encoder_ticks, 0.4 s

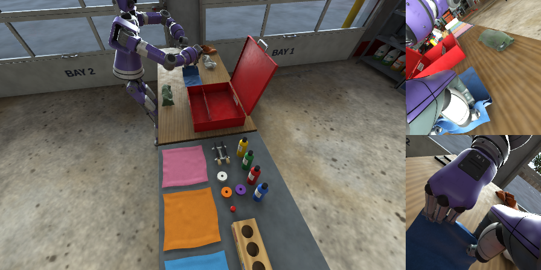R joints 68 18 -61 67 84 -68 -54, 501 11 931, 0 0 -100, 1 100 0, 0, tips 15 38 124, 17 54 124, 7 45 63, -10 43 56. L joints 94 36 -112 97 108 -34 -46, 409 27 927, 1 0 -100, 1 100 0, 0, tips 15 -40 123, 16 -56 124, 6 -45 63, -10 -43 56. Torso joints 521. Base. Camera 312 -1496 1734, 10 64 -76, 98 -18 -2
2822,2252,1349,2816,2998,1276,1429,0,15,38,124,17,54,124,7,45,63,-10,43,56,3122,2455,776,3149,3278,1663,1530,0,15,-40,123,16,-56,124,6,-45,63,-10,-43,56,521,0,0,2048

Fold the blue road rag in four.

2833,2303,1369,2865,3020,1241,1435,0,17,56,116,19,39,118,7,45,63,-10,43,56,3156,2415,778,3163,3257,1661,1608,0,18,-55,117,19,-41,118,6,-45,63,-10,-42,56,520,0,0,2048
